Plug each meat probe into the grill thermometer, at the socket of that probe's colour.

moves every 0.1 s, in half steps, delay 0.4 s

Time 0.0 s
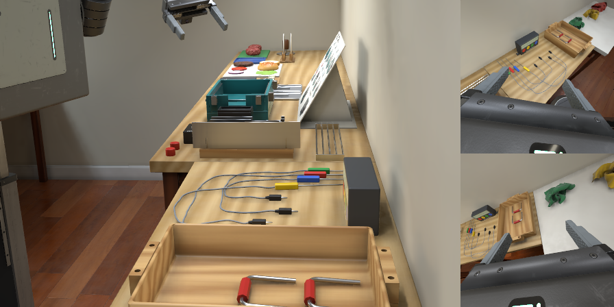C517 R428549415582558501488518402110e309506419 L483539633547557432414511450110e389490701

hold
L509514494497498506500
L526534482493494513492
L543556465488490522500
L555572447487484528489
L558578430488482530500
L557578415490480531490
L552572408492480529500
L549570403495480526490
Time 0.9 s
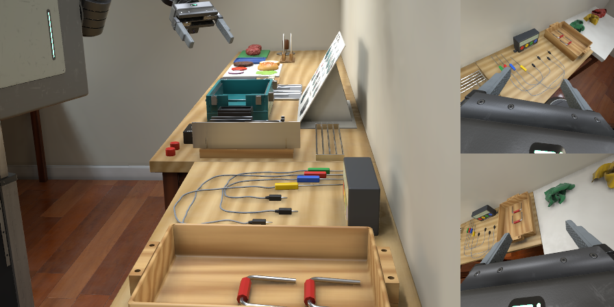C517 R428549415582558501488518402110e309506419 L489547628544558431416498445095e400492704

L545566401498478520500
L543564400501478518490
L543562400505478515500
L544564396508476514489e660636386
L544562398511474508500
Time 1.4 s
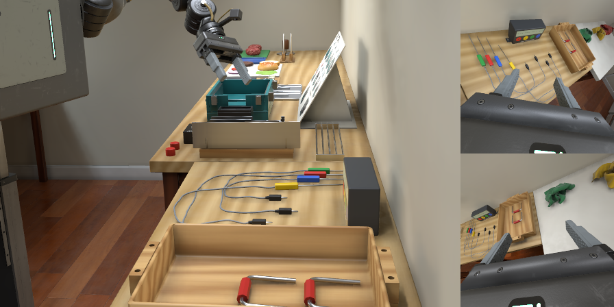C517 R428549415582558501488518402110e309506419 L503567605540564434431473433071e442504705

L541564400513472505488
L541568402518468501500e625546316
L540572406523466496500e614498296
L539566422524466490500e591468297
L533558443523468488500e564446315
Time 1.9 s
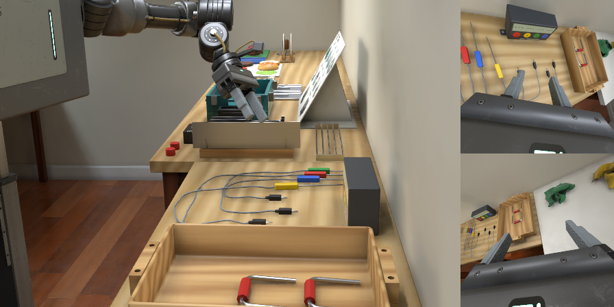C517 R428549415581558501488518402110e309506419 L515586576545573448453470417037e489541673

L528554460521470488500e542424321
L527550477519474485500e523428335
L525546488517478485500e501450354
L517532495512486488500e493472397
L510520500508494491500e497488442
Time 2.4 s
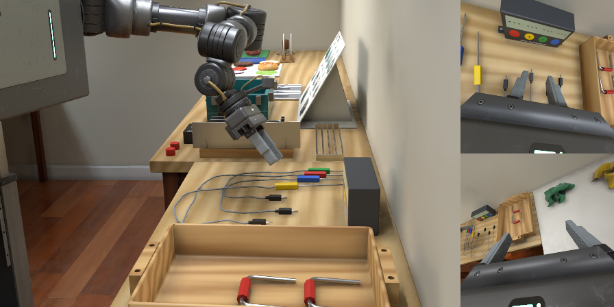C517 R428549415582558501488518402110e309506419 L524603557560576477477489403037e509533624

Le495492475
L501504504
Le499488494
L500502502502500500500
hold
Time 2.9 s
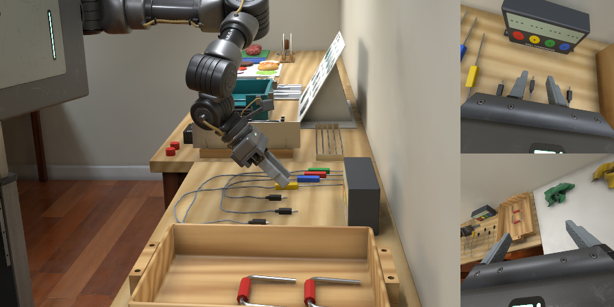C517 R428550414582558501488519402110e309506419 L528610555569572490487500401037e509526602

hold
hold
hold
L498516502500498500495e496506489
L496536499500498500490e496510479
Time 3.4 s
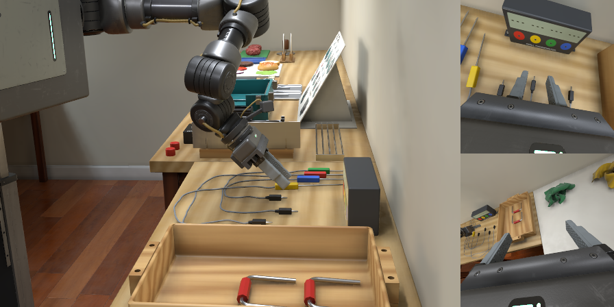C517 R428549415582558501488518402110e309506419 L528611555569572491487500401037e509524600

L494552499500498500500e494526478
L496560501500496500496e497540485
L498554502e497540493
L500540502e500528500
L500524502
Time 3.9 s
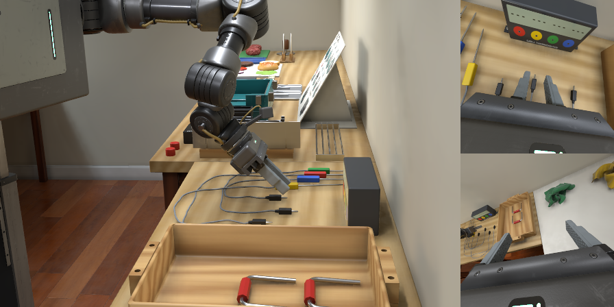C517 R428549415582558501488518402110e309506419 L527615555569571492488500401027e509525598

hold
L500502500
hold
L500500500500500502475
hold
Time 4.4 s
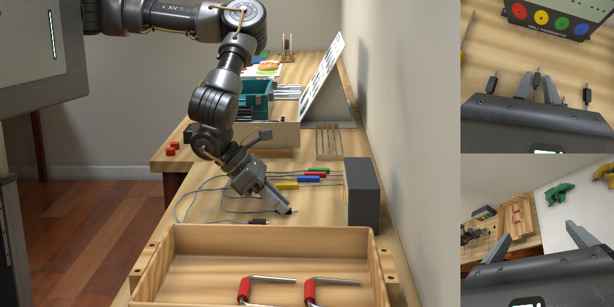C517 R428549415582558501488518402110e309506419 L527626555570571493489500401025e508534596

hold
hold
L500500500
hold
hold
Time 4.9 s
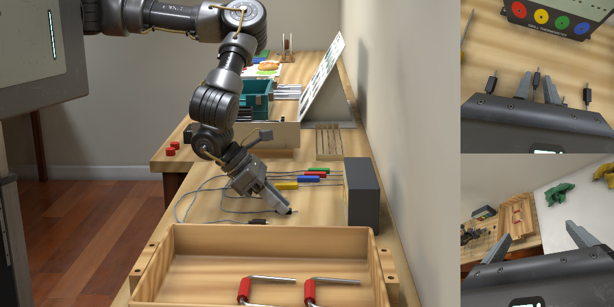C517 R428549415582558501488518402110e309506419 L527626555569572493489500401025e508534596

hold
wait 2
L502478498
L509456496
L526444481
L543450467
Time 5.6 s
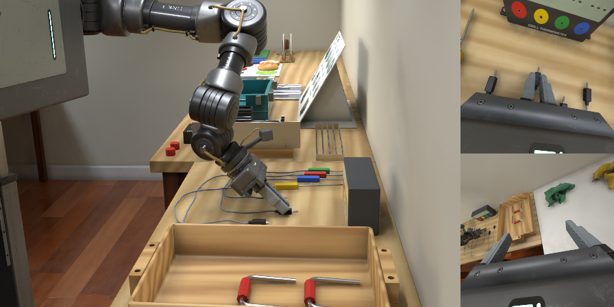C517 R428549415582558501488518402110e309506419 L527626555569572493489500401011e508534596

L564474461
L578500462e501494504
L574516473e500504502
L558516485
L534512494
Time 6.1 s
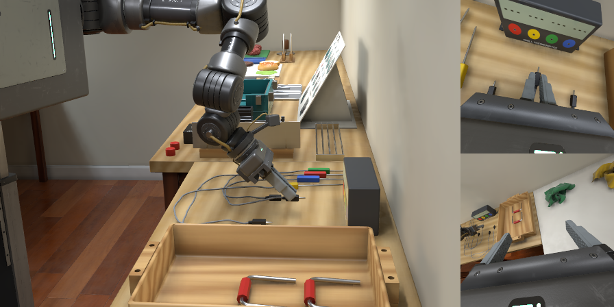C517 R428549415582558501488518402110e309506419 L532616552569572493489500401011e508526597

L516506499
hold
L502502500
hold
hold
